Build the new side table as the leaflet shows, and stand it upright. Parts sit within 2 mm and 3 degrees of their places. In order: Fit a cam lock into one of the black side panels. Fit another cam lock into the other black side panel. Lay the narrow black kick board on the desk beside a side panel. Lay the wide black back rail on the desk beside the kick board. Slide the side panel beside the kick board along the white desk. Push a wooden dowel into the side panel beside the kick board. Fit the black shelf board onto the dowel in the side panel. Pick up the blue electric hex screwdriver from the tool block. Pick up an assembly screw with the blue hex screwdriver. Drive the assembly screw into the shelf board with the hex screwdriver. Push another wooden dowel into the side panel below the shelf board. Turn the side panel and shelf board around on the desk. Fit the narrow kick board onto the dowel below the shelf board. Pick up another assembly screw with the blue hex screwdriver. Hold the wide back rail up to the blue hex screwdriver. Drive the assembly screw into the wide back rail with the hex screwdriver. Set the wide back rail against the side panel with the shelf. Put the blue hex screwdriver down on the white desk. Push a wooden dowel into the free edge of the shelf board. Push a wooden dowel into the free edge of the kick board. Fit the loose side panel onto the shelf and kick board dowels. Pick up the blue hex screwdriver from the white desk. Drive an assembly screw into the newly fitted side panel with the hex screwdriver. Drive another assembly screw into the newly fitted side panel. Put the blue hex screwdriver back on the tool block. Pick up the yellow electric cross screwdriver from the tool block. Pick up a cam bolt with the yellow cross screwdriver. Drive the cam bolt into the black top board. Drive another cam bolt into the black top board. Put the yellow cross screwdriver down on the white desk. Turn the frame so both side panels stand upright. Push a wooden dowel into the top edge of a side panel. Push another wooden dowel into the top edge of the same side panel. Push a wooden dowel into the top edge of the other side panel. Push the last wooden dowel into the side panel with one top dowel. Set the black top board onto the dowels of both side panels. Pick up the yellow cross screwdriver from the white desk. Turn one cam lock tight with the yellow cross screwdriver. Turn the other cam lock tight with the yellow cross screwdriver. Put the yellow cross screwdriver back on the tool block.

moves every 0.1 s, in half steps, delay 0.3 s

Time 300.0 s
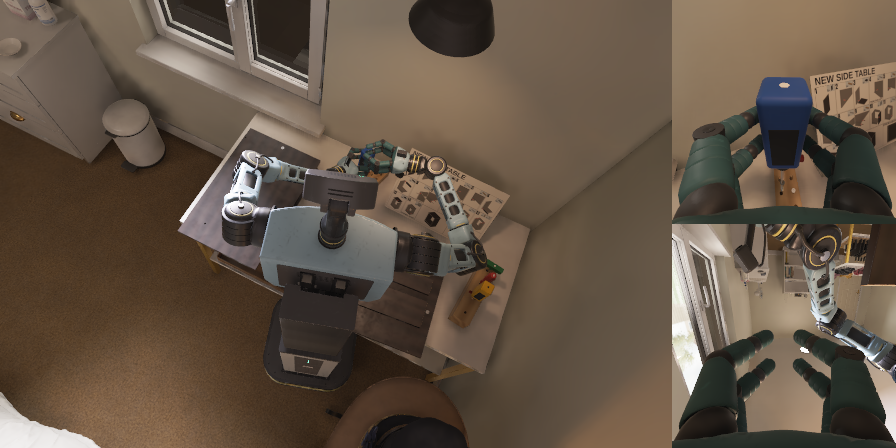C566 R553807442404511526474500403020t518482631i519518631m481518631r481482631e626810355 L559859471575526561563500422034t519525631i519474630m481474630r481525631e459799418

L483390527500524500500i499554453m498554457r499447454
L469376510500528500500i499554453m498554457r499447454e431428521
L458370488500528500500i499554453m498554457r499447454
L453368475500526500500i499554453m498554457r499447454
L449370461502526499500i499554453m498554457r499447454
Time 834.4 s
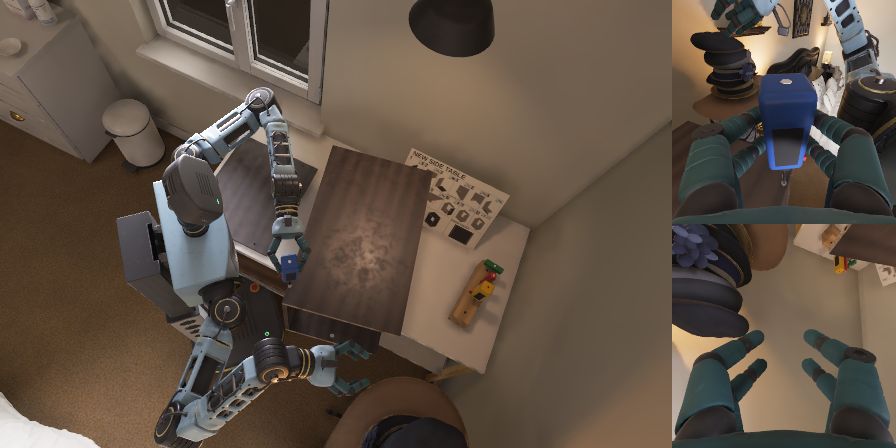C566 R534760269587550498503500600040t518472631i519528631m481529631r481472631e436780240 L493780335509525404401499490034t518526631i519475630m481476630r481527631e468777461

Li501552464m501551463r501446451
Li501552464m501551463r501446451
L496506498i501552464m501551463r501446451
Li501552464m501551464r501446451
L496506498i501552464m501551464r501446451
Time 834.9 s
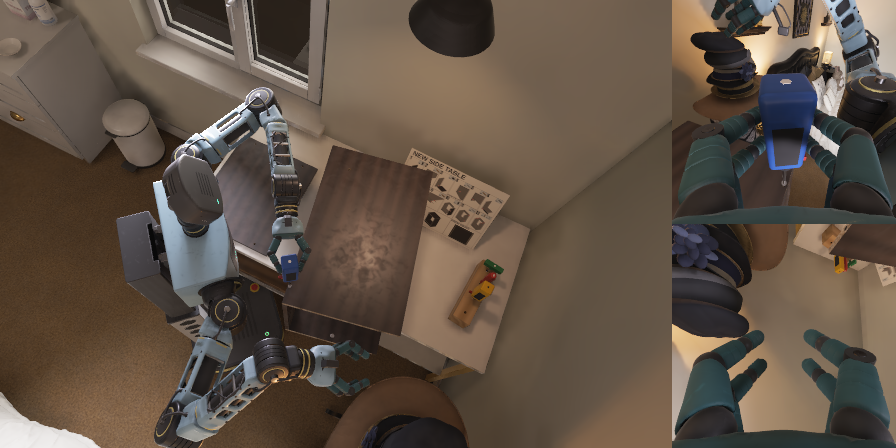C566 R534760269587550498503500600040t518472631i519528631m481529631r481472631e436780240 L493781335509525404401499490034t518526631i519475630m481476630r481527631e468777461

Li501552464m501551464r501446451
Li501552464m501551464r501446451
L494508500i501552464m501551464r501446451
Li501552464m501551464r501446451
Li501552464m501551464r501446451
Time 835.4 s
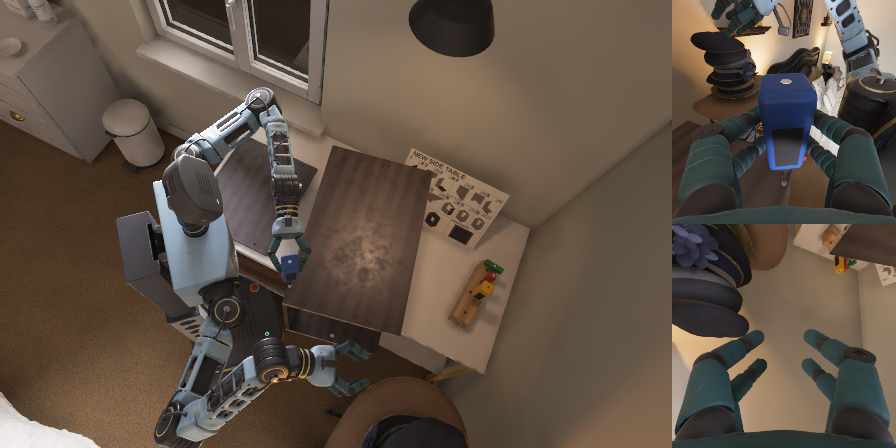C566 R534760269587550498503500600040t518472631i519528631m481529631r481472631e436780240 L493781335509525404401499490034t518526631i519475630m481476630r481527631e468777461

Li501552464m501551464r501446451
L496506498i501552464m501551464r501446451
Li501552464m501551464r501446451
Li501552464m501551464r501446451
Li501552464m501551464r501446451
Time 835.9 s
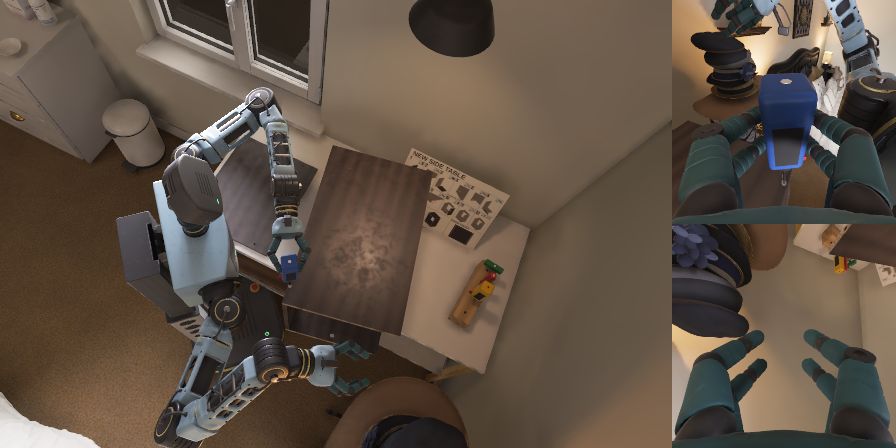C566 R534760269587550498503500600040t518472631i519528631m481529631r481472631e436780240 L493781335510525404401499490034t518526631i519475630m481476630r481527631e468777461

Li501552464m501551464r501446451
Li501552465m501551464r501446451
L494506500i501552465m501551464r501446451
Li501552464m501551464r501446451
Li501552464m501551464r501446451
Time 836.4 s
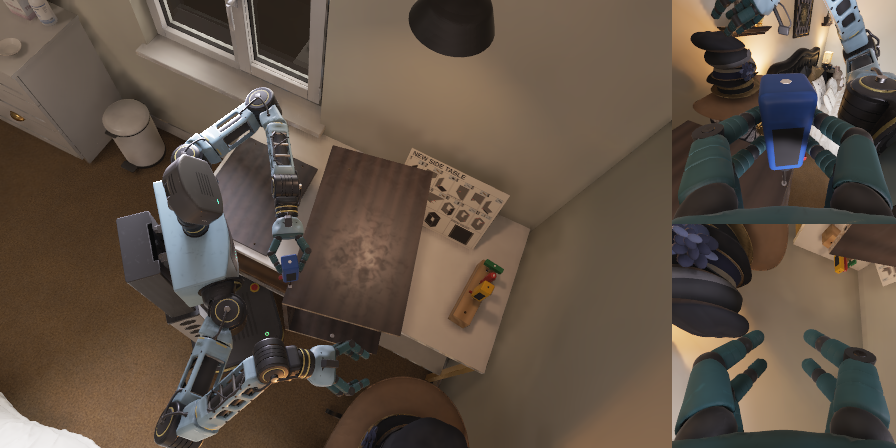C566 R534760269587550498503500600040t518472631i519528631m481529631r481472631e436780240 L493781335510525404401499490034t518526631i519475630m481476630r481527631e468777461

L494508500i501552465m501551464r501446451
Li501552465m501551464r501446451
Li501552465m501551464r501446451
L496506498i501552465m501551464r501446451
Li501552465m501551464r501446451
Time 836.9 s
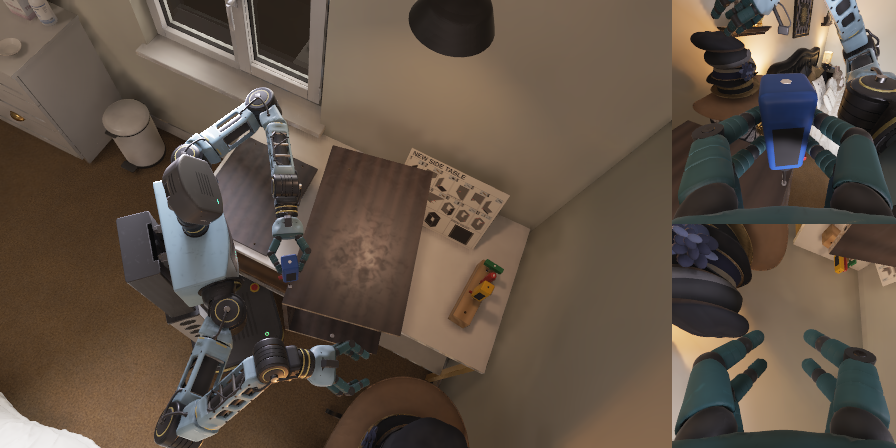C566 R534760269587550498503500600040t518472631i519528631m481529631r481472631e436780240 L493781335510525404401499490034t518526631i519475630m481476630r481527631e468777461

Li501552465m501551464r501446451
Li501552465m501551465r501446451
L494506500i501552465m501551465r501446451
Li501552465m501551465r501446451
Li501552465m501551465r501446451
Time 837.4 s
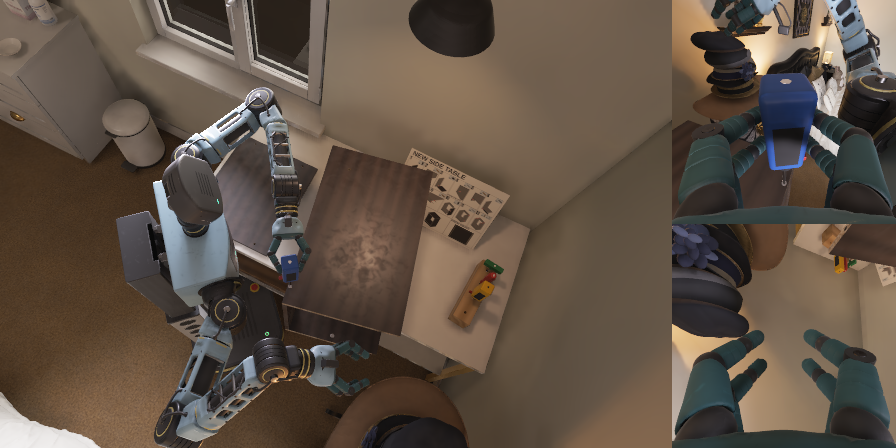C566 R534760269587550498503500600040t518472631i519528631m481529631r481472631e436780240 L493781335510525404401499490034t518526631i519475630m481476630r481527631e468777461

Li501552465m501551465r501446451
Li501552465m501551465r501446451
Li501552465m501551465r501446451
Li501552465m501551465r501446451
L494508500i501552465m501551465r501446451
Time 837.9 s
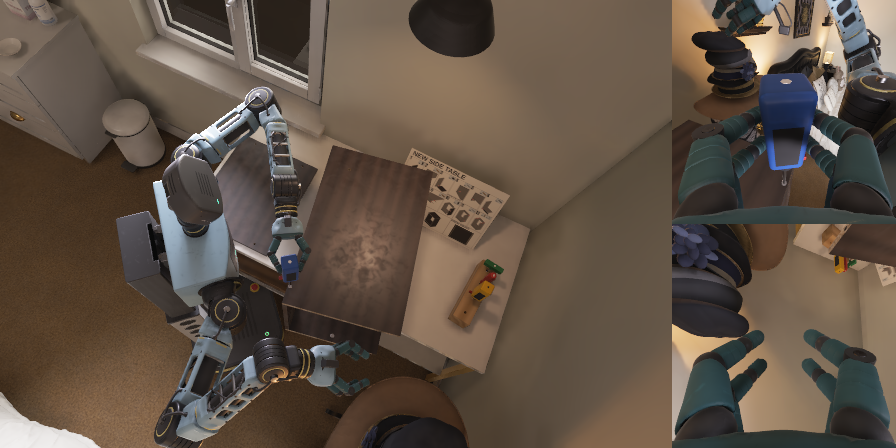C566 R534760269587550498503500600040t518472631i519528631m481529631r481472631e436780240 L493781335510525404401499489034t518526631i519475630m481476630r481527631e468777461

Li501552465m501551465r501446451
Li501552465m502551465r501446451
Li502552465m502551465r501446451
L496506498i502552465m502551465r501446451
Li502552465m502551465r501446451
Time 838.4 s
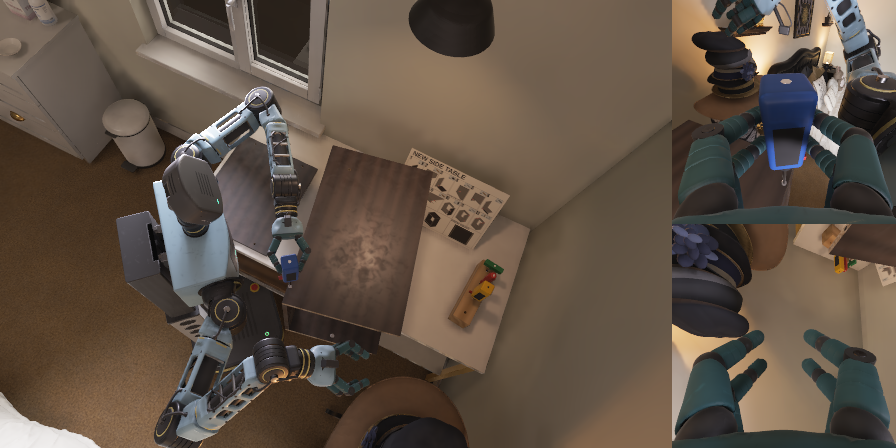C566 R534760269587550498503500600040t518472631i519528631m481529631r481472631e436780240 L493781335510525404401499489034t518526631i519475630m481476630r481527631e468777461

L496508498i502552465m502551465r501446451
L496508498i502552465m502551465r501446451
Li502552465m502551465r501446451
Li502552465m502551465r501446451
Li502552465m502551465r501446451
Li502552465m502551465r501446451
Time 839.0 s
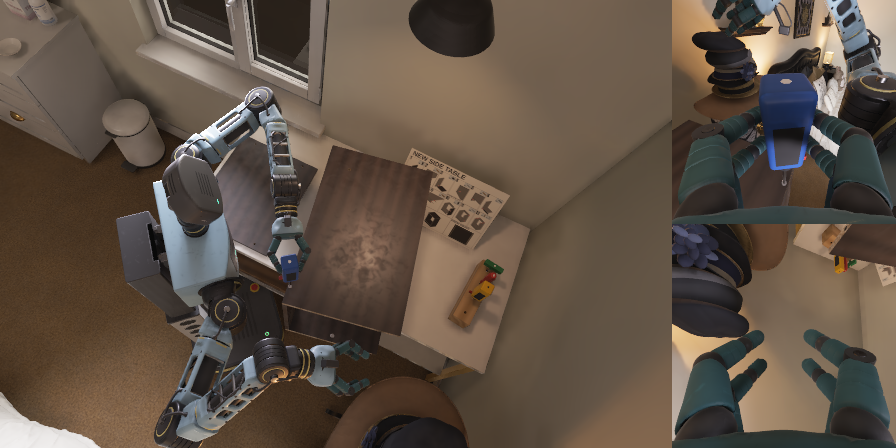C566 R534760269587550498503500600040t518472631i519528631m481529631r481472631e436780240 L493781335510525404401499489034t518526631i519475630m481476630r481527631e468777461

Li502552465m502551465r501446451
Li502552465m502551465r501446451
Li502552465m502551465r501446451
L495506497503498497500i502552465m502551465r501446451
L495504497503484497500i502552465m502551465r501446451
L493502498502482499500i502552465m502551465r501446451
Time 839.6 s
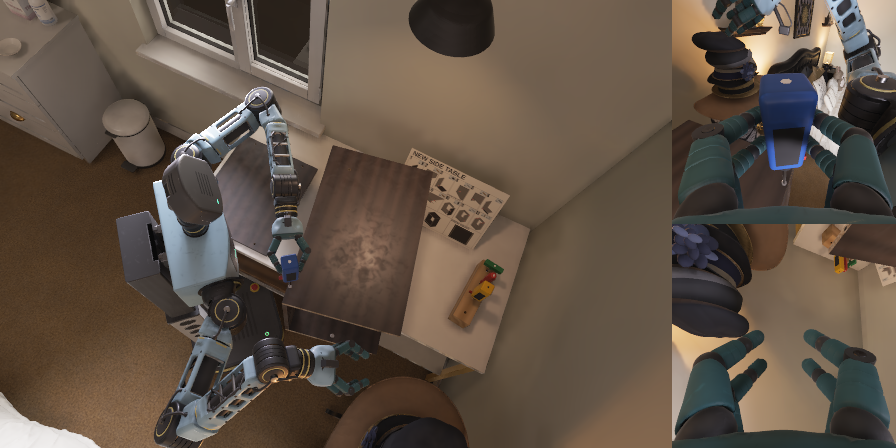C566 R534760269587550498503500600040t518472631i519528631m481529631r481472631e436780240 L493781335510525404401499489034t518526631i519475630m481476630r481527631e468777461

L492498499i502552465m502551465r501446452
L492494499502498499500t500462479i502554463m502553463r501447452
L494488500i501555461m501554461r501448453
L496478501i501555461m501555460r501448453
L494466502i501555461m501554460r501448453
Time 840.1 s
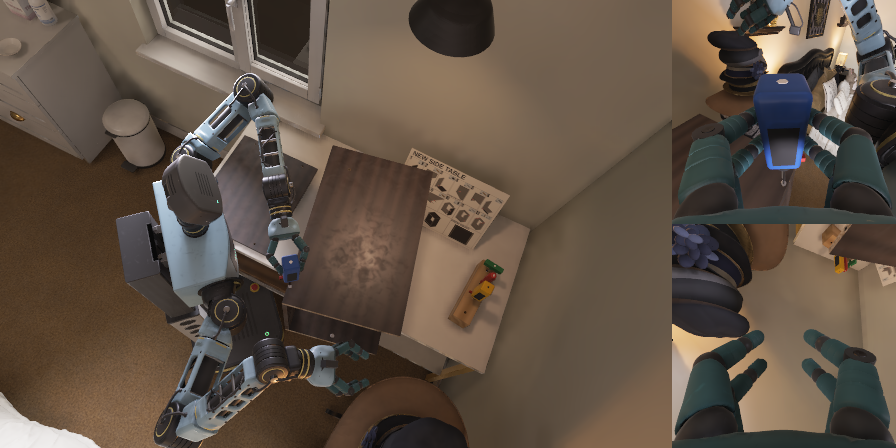C566 R534760269587550498503500600040t518472631i519528631m481529631r481472631e436780240 L493781335520525405402499479034t518524630i519473631m481474631r481525630e462762461

L493462501i501555461m501555460r501449454
L493458501t500464480i501555460m501555459r501449454
L494466500i501556460m501555459r501449454
Li501555460m501555459r501449454
L497490503i501555460m501555459r501449454
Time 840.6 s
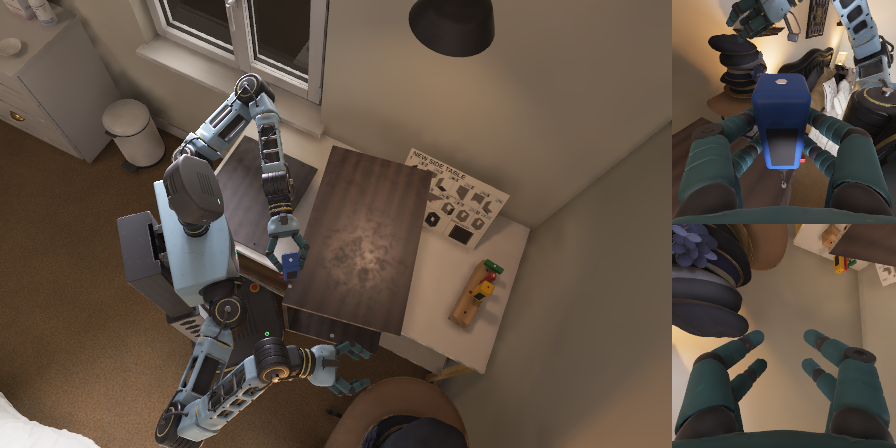C566 R534760269587550498503500600040t518472631i519528631m481529631r481472631e436780240 L492776335519526405402499480034t518523630i519473631m481473631r481524629e462762461

Li501555460m501555459r501449454
Li501555460m501555459r501449454
Li501555460m501555459r501449454
Li501555460m501555459r501449454
Li501555460m501555459r501449454
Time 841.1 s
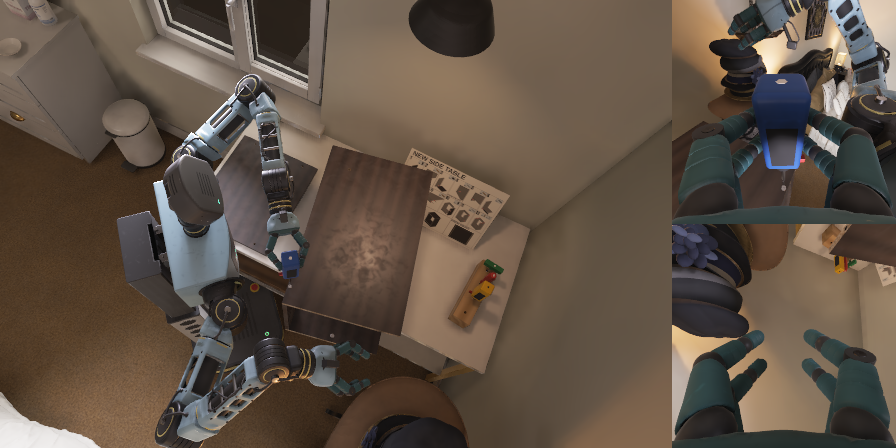C566 R535760269587550498503500600040t518472631i519528631m481529631r481472631e436780240 L492773335519526405402499480034t518524630i519473631m481473631r481524629e462763461

Li501555460m501555459r501449455
Li501555460m501555459r501449455
Li501555460m501555459r501449455
L498494504i501555460m501555459r501449455
L504478515506496498500i501555460m501555459r501449455
L514456530512492498500i501555460m501555459r501449455
L525432549522486498500i501555460m501555459r501449455
L534416565527484498500i501555459m501555458r501449455
L538410583530482496500i501555459m501555458r501449455e467464507
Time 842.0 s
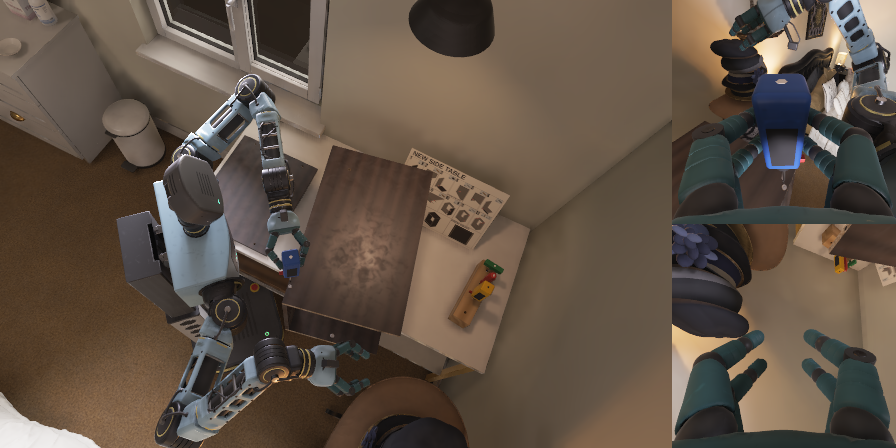C566 R534760269587550498503500600040t518472631i519528631m481529631r481472631e436780240 L493771336520527406402500479034t518524630i519473631m481473631r481524629e462763461

L542412593533480493500i501555459m501555458r501449455
L546422605532478491500i501555459m501555458r501449455
L547432612532478489500i501555459m501555458r501449455
L549446618532478489500i501555459m501555458r501449455
L549458624531478487500i501555459m501555458r501449455
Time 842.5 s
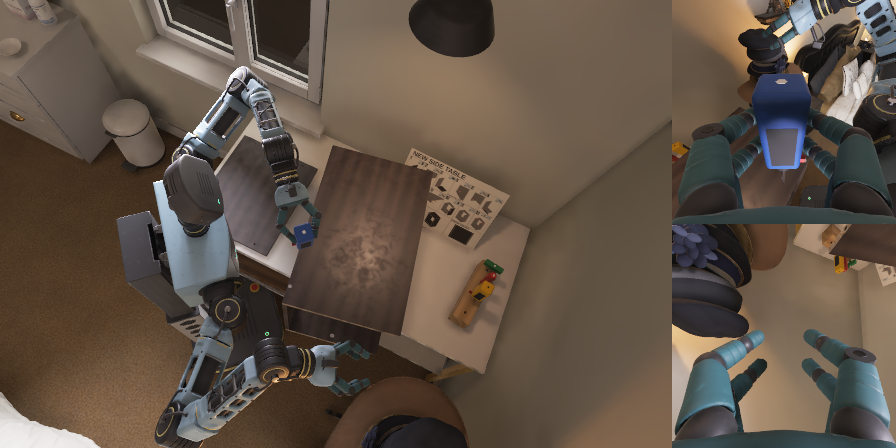C566 R534760269587550498503500600040t518472631i519528631m481529631r481472631e436780240 L501756350532544416405508468034t518524630i519473631m481473631r481524629e457758463

L550472628528478487500i501555459m501555458
L550484631524480485500t500464481i501555459m501555458r501449456e464502525
L550498631523480484500i501555459m501555458r501449456
L550508631520480483500i501555459m501555458r501449456
L548518629517478483500
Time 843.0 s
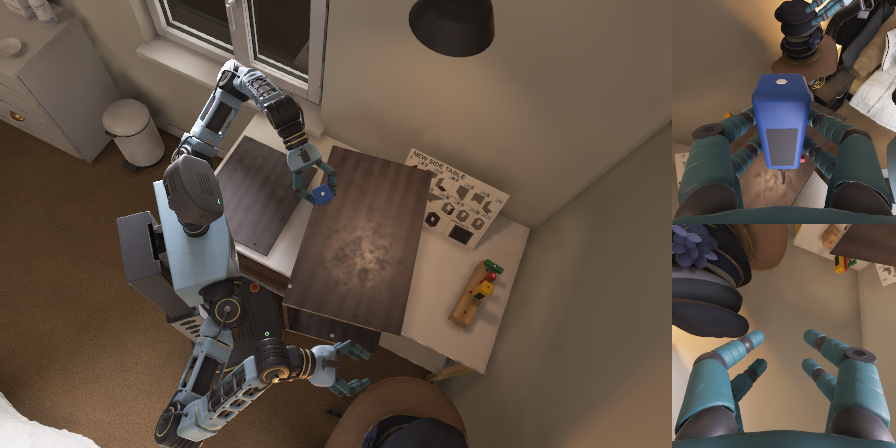C566 R535760269587550498503500600040t518472631i519528631m481529631r481472631e436780240 L512747375547557433412523458034t518524630i519473631m481473631r481524629e450755466

L548526629514478483500
L549534626513478484500
L547542625510480484500e458540538
L546550623507480484500
L545558622504478483500
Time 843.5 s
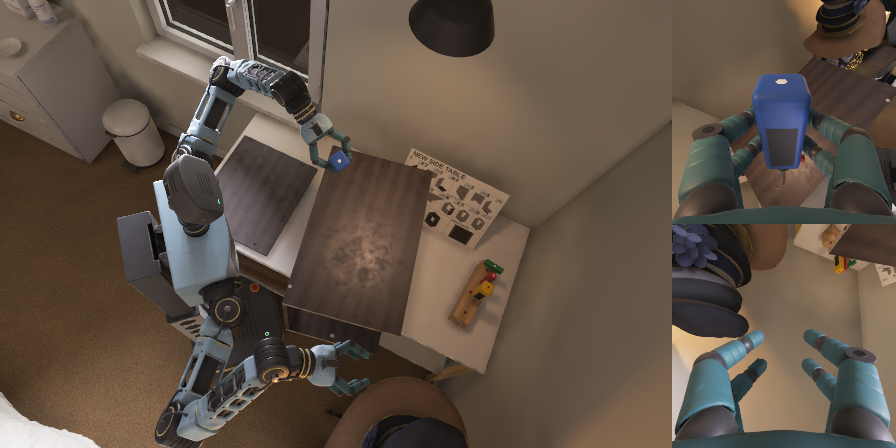C566 R534760269587550498503500600040t518472631i519528631m481529631r481472631e436780240 L523750401562558447422538450034t518524630i519473631m481473631r481524629e443759473

L544564617501478483500
L543568613500478484500
L543574610496476485500
L542578609496476485500
L542584603493476485500
